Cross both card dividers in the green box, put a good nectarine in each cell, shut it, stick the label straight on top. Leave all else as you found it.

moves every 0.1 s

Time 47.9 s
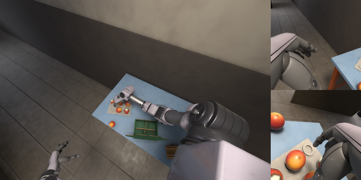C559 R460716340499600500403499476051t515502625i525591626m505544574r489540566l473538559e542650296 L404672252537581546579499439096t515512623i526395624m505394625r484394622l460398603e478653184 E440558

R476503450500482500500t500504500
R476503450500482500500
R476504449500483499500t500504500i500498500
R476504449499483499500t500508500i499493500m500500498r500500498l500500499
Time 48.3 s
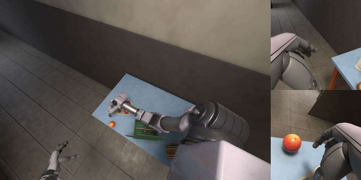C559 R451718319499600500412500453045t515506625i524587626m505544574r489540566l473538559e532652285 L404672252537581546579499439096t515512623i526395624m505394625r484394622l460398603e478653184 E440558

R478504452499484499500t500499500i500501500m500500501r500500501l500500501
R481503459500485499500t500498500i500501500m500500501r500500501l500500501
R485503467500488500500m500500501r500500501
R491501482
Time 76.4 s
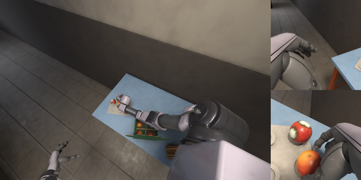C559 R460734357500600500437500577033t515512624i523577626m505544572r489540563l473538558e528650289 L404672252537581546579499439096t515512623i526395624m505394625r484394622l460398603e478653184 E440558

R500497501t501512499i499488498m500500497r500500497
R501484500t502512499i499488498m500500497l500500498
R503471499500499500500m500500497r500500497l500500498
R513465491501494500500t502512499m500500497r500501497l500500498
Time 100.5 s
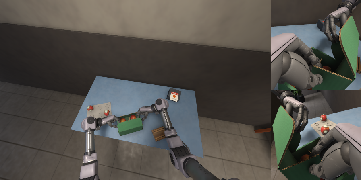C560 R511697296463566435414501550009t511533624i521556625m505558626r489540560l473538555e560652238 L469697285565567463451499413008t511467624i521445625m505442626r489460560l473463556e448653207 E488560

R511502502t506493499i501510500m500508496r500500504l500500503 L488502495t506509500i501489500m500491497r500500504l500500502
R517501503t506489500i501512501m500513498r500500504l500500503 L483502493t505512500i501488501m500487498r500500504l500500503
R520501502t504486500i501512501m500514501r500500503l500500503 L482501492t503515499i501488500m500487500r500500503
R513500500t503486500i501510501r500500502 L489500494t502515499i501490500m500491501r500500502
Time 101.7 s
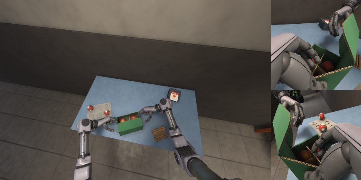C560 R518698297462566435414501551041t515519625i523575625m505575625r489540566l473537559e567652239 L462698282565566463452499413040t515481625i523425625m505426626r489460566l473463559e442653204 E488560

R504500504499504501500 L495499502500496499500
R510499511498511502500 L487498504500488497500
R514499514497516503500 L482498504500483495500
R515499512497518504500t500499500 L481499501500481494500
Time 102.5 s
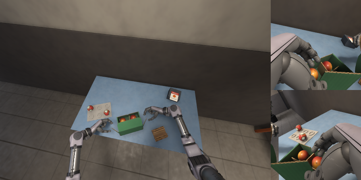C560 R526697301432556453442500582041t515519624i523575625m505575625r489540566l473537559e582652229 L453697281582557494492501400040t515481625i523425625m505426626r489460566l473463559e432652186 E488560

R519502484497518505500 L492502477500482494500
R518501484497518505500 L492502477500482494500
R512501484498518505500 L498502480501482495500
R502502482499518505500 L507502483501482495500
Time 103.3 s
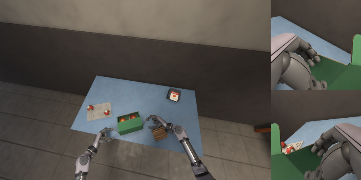C560 R528697289413547484481500598041t515519624i523575625m505575625r489540566l473537559e590648198 L458697269583547531534501406040t515481625i523425625m505426626r489460566l473463559e443647157 E488560

R476499504 L519499516500499500500
R474499504 L520499516
R475500498 L522500510
R477500493 L524500506
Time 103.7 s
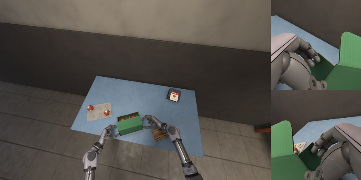C560 R517697289413547485482500598040t515519624i523574625m505575625r489540566l473537559e578651196 L467697275582547532536501407040t515481625i523425625m505426626r489460566l473463559e455649162 E488560

R481501496496500499500 L519501507496500499500
R488502506489499497500 L508501511489501496500
R493504517483500496500 L497503517484501495500
R495506521481500495500 L493507521482500494500i500501501
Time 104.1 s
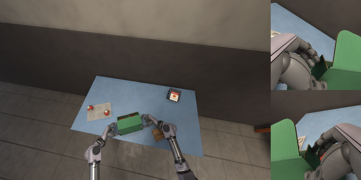C560 R513698292415547477483517597041t515518625i523575625m505575625r489540566l473537559e570653199 L470698280585547524535484408041t514481625i523425625m505426626r489460566l473463559e462651169 E488560

R496509519481501496500 L494510519482499494500
R496511518482502497500t500501500 L494511517482497493500t501499500
R498512516484506499500 L494512515484494493500
R500513514486510500500t500502500 L493512512488490493500
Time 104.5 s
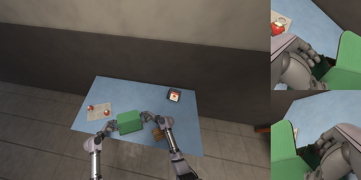C560 R512703299414542470489541590043t515517625i523575625m505575625r489540566l473537559e565655210 L467703286589542518537459417042t516483625i523425626m505426626r489460566l473463559e460654180 E488560

R502512511489514501500i500499500 L493512509491486493500t500497499
R504510508493517502500t500504499 L492510505495483495500i500501499
R504510507496517502500 L493510504498483496500t499496499
R502512508497515502500t499505499i500498500 L494512506499485497500
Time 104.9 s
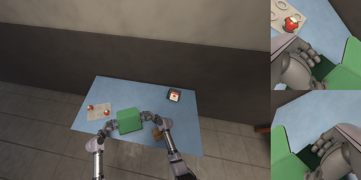C560 R513707303408537486507550586042t516518624i523575626m505575625r489540566l473537559e563655209 L464707289586537536551450430041t516482624i523426625m505426626r489460566l473463559e462654181 E488560

R499515512497511501500 L495515511498490497500t499496500
R498517514496506500500 L495517513497494498500
R497515512497502500500t499504500 L496515511t499497500
R499508506 L498508506499500499500
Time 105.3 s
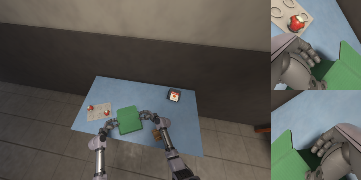C560 R512713308407536492513554583040t515520624i523574626m505575625r489540566l473537559e561655213 L463713294584536541554447435039t515480624i523426625m505426626r489460566l473463559e462654185 E488560

R501499498501498501500i500501500 L500499499501502499500i500499500
R502489493503497502500 L501489492503503500500
R504484488505496502500 L503484487505504501500
R505483485505496501500 L504482485505504501500t500499500
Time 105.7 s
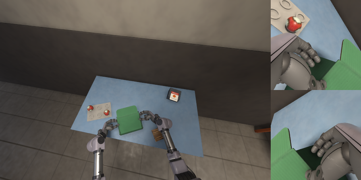C560 R513708304407534489509550586038t514521624i523574626m505575625r489540566l473537559e563655211 L463708291586534539552450430038t515479624i523425625m505426626r489460566l473463559e461654182 E488560

R507486482502497503500t500498500i500503500m500502500 L501481488505505501500t500504500i500497500m500497500
R512491478495500506500t500493500i500505500m500505500 L496479495506507502500t500507500i500495500m500495500
R517496472489502509500 L491473502507510502500
R520498467486502511500 L489467505508513502500
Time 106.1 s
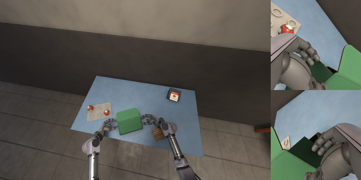C560 R518705295404525487504558581049t514516624i523579626m505579625r489540566l473537559e570654203 L461698289589533532545457421049t514485624i523421625m505421626r489460566l473463559e457654178 E488560

R518499466485502512500 L491462506509514503500
R513502466484503512500t501499500 L496458507509515504500
R505505469485503512500 L504462508508514504500
R499508471485502513500 L512469511509514504500
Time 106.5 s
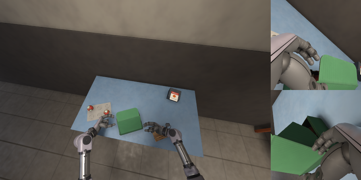C560 R522705281401505488496574567050t515515624i523579626m505580625r489540566l473537559e581651195 L461683291592536518529470409050t514485624i523421625m505421626r489460566l473463559e448654181 E488560

R493511475485502513500 L518482510508513503500
R488514477484502513500 L521492509507510503500
R482518481485502512500 L515500506504506502500
R478521484485502512500 L508502502502503501500
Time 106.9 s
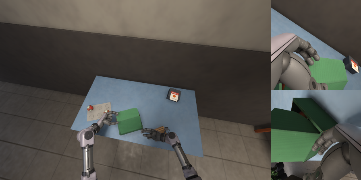C560 R517711272401485492483585549050t515514624i523579626m505580625r489540566l473537559e579651194 L468680294592538509518479404050t514485624i523421625m505421626r489460566l473463559e452655187 E488560

R474524488485502512500 L501501501
R470528489485502513500
R472526491487502511500
R476521493489502509500
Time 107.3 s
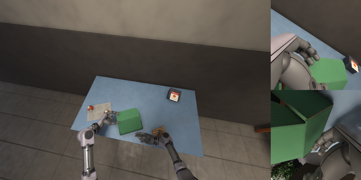C560 R507719268405468499470589534050t515514624i523579626m505580625r489540566l473537559e570654202 L468680294592538509518479404050t514485624i523421625m505421626r489460566l473463559e452655188 E488560

R484515495492501506500
R493507498
R499502500
hold
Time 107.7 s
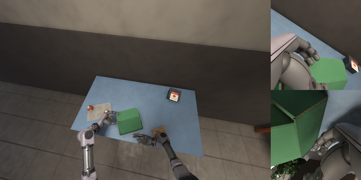C560 R502723267407463503465589528050t515514624i523579626m505580625r489540566l473537559e566654207 L468680294592538509518479404050t514485624i523421625m505421626r489460566l473463559e452655188 E488560

R500500500
R500500503 L500501500501500500500
R499500508 L500502501503500501500
R498500513 L499506502503500501500
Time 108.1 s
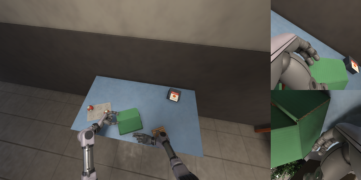C560 R502723269407463503465590528050t515514624i523579626m505580625r489540566l473537559e566655208 L468680295592539510518482403050t514485624i523421625m505421626r489460566l473463559e452655187 E488560

R497500514500499500500 L499512504
R498500511 L499516504
R499500506 L499518504
L499518503
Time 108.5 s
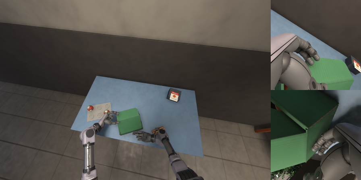C560 R501723273407463502465590528050t515514624i523579626m505580625r489540566l473537559e565655213 L468687296592538510518483403050t514485624i523421625m505421626r489460566l473463559e451655189 E488560

L499518501
L499518502
L499519502
L499518502m500501499
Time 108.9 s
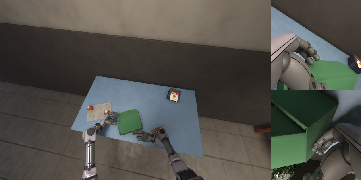C560 R501723273407463502465590528050t515514624i523579626m505580625r489540566l473537559e565655213 L467694298592538510518483403051t514485624i523421625m505419626r489460566l473463559e450655192 E488560

R500500500 L500519502
L500519501m500503499
L500519501
L500518500498499500500m500504500
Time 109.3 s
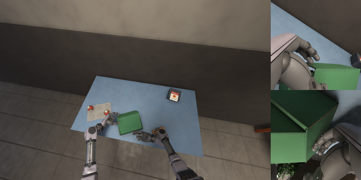C560 R501723273407463502465590528050t515514624i523579626m505580625r489540566l473537559e565655213 L467701299592538510518483403051t514486624i523421625m505418625r489460566l473463559e449655195 E488560

L500519500
L500519500496500499500m500505499
L499519501495500499500
L499518503493500498500m500505499
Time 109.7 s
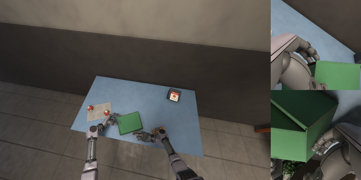C560 R501723273407463502465590528050t515514624i523579626m505580625r489540566l473537559e565655213 L467709299592538509518478404051t514486624i523421625m505419625r489460566l473463559e448655198 E488560

L499518505489500497500m500505500
L498517507488500497500
L498515509489501498500
L498511509496500500500t500501500i500499500m500502500
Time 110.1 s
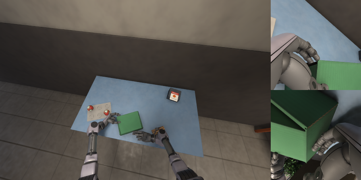C560 R501723273407463502465590528050t515514624i523579626m505580625r489540566l473537559e565655213 L466715302594535503517464408052t515488624i523420625m505421625r489460566l473463559e447653207 E488560

L498506508506500502500t500501500m500501500
Ri500501499 L498505505514500504500t500501500i500497500m500499500
L498506506516500505500t499499500m500497500
L499508506515499505500t498499500i500497500m500495500
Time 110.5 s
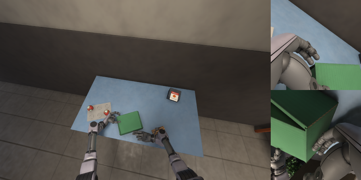C560 R501723273407463502465590528050t515514624i523579625m505580625r489540566l473537559e565655213 L465717305592538510518481403058t517492624i524418625m505420625r489460566l473463559e445653210 E488560

Ri500500501 L499511505512500504500m500496500
L499513503509500502500i500498500m500497500
L500513502506500501500t497498500
L500510501504499501500
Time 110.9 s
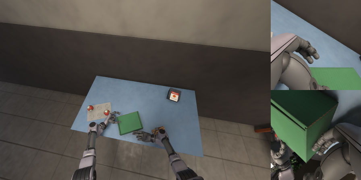C560 R501723273407463502465590528050t515514624i523579626m505580625r489540566l473537559e565655213 L465723306591539514518493402061t516492624i524416625m505416625r489460566l473463559e443651216 E488560

hold
R504499494499501499500t500504500i500496500m500496500 L499497500
R511497484498502499500t500507500i499493500m500493500 L496487499t497497500
R524491483496505499500t500510500i499490500m500490500 L495481497t499499500
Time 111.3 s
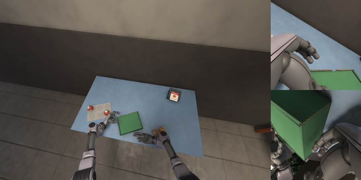C560 R504722269407464505467591526040t515519624i523574626m505575625r489540566l473537559e567655208 L464720306590540515519494402059t513490624i524416625m505416625r489460566l473463559e443651214 E488560

R538483495493510499500t500511500m500490500 L495480497t501500500
R547478509491514499500t500509500i499494500m500495500 L497483499t502501500
R549479515490516499500t500503500i500495500m500495500 L498491500
R549482520490516499500t500499500i500498500m500499500
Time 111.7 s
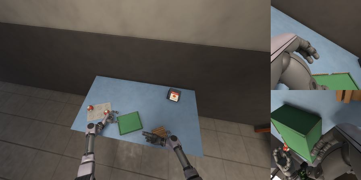C560 R523714273409469527474594520023t515528624i522566626m505566625r489540566l473537559e581650195 L463714305590540515519494402059t515491624i524416625m505416625r489460566l473463559e443653208 E488560

R547488524492515499500t500506499i500495499m500495499r500500499l500500499 L500500501
R547493529493515499500t500501500i500499500m500499500r500500501l500500501
R545497532494515499500t500503499i500497499m500498499r500500501l500501500
R545500533494515498500t500499500i500501500m500501500l500500501
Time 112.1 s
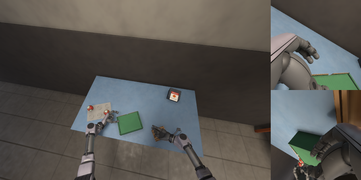C560 R540712285415474546479596516019t515530624i522564625m505564625r489540566l473538560e594646195 L463714306591540515519494402060t515491624i524416625m505416625r489460566l473463559e443653208 E488560

R543502534494514498500
R543503535495515498500
R542505535495515498500
R542507534495515497500
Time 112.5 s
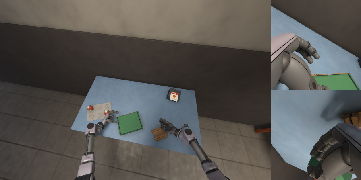C560 R561714301427481566485598512020t515530624i522564625m505565625r489540567l473538560e602644202 L463714306591540515519494402060t515491624i524416625m505416625r489460566l473463559e443653208 E488560

R541507535495515497500
R541508534495516497500
R541510534495516497500
R540511534495516496500
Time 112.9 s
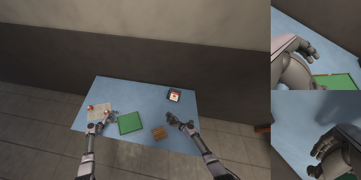C560 R578717316442489581492599508020t515530624i522564625m505565625r489540567l473538560e604644210 L463714306590540515519494402060t515491624i524416625m505416625r489460566l473463559e443653208 E488560

R540512535495517496500
R540513535496517496500
R539513534496517497500
R536512531496516497500
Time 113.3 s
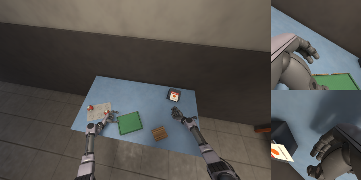C560 R596722331463496593498600503020t515530624i522564625m505565625r489540567l473538560e601646222 L463714306590540515519494402060t515491624i524416625m505416625r489460566l473463559e443653208 E488560

R530511526496513497500
R520508517497509498500
R510505508
hold
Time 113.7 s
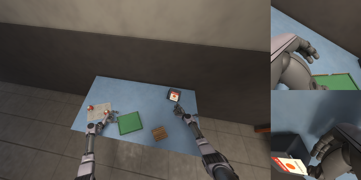C560 R603725338473500596500600500020t515530624i522564625m505565625r489540567l473538560e598646231 L463714306590540515519494402060t515491624i524416625m505416625r489460566l473463559e443653208 E488560

hold
hold
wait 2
Lt516494501i501490499m500495501r500500501
Lt543470494i503472494m500482502r500501516l500501506
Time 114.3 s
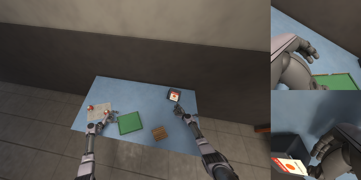C560 R603725338473500596500600500020t515530624i522564625m505565625r489540567l473538560e598646231 L463714306591540515519494402060t519490625i524413625m505415625r489460566l473463559e443653208 E488560

Lt553446477i504458485m500456495r499475548l499491530
Lt535429460i505455475m500441479r494423547l491454544
Lt497433457m500454477r492403517l485424525
Lt485458472r493422482l485431498
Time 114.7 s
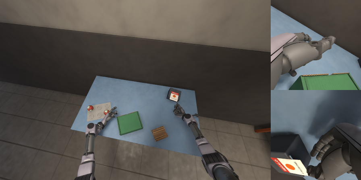C560 R603725338473500596500600500020t515530624i522564625m505565625r489540567l473538560e598646231 L463714306591540515519494402043t573416587i530362603m505355610r484391620l465420606e443653208 E488560

Lt487482488i501495494m500492492
Lt494495497r499488489l497488491
R499500502i500499500m500499500 Lt495497498l498493493
R497500511m500501500l500500499 Ll499495495
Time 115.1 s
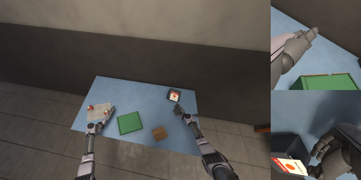C560 R603725338473500596500600500020t515530624i522564625m505565625r489540567l473538560e598646231 L463714306591540515519494402031t559398575i530357597m505347602r480356598l457382590e443653208 E488560

R494500521t500505499i500497499m500498499r500500499
R493500526t500500501i500499500m500499500
R493501524t500501500m500500501
R495501519t500506498i500497499m500498499r500500498l500500499
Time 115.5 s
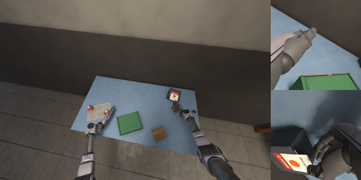C560 R601725347473500596500600500017t515531624i522563625m505564625r489540566l473538559e594645241 L463714306590540515519494402029t555396574i530357597m505347602r480355598l456378586e443653208 E488560

R496500515t500502500i500498500m500498500r500500501l500500501
R498500509t500502501i500497501m500496501r500500501l500500501
Ri500498501m500497501
R500501500t500503500i500495500m500495500
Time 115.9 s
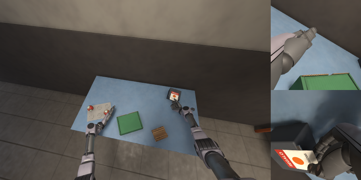C560 R599725351472500596500600500011t515534624i522560626m505560626r489540566l473538560e592644247 L463714306590540515519494402029t555396574i530357597m505347602r480355598l456378586e443653208 E488560

Rt500505500i499494500m500494500
Rt500505500i499494500m500495500
Rt500504500i499494500m500495500
Rt500505500m500495500
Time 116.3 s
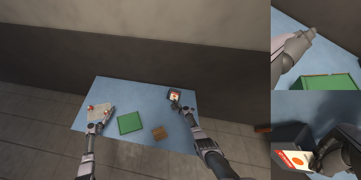C560 R599726351473500596500600500000t515539625i521553626m505554625r489540566l473538560e592644247 L463714306591540515519494402029t555396574i530357597m505347602r480355598l456378586e443653208 E488560

Rt500505498i500496498m500498499l500500499
Rt501511496i499494497m500496497r500500497l500500497
Rt502517493i499491496m500494496
Rr500500497l500500497
